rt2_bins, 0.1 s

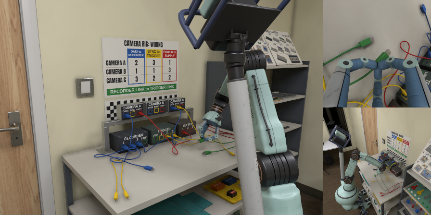R 370 -95 904, 1 55 -84, 89 39 26, 4, tips 0 -9 132, 9 5 130, -8 6 133. Base. Camera -403 773 1296, 77 -61 -20, -62 -79 0

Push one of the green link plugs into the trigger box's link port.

0 131 131 136 118 138 116 255 128 128 128 128 128 128 128 128 128 128 128 128
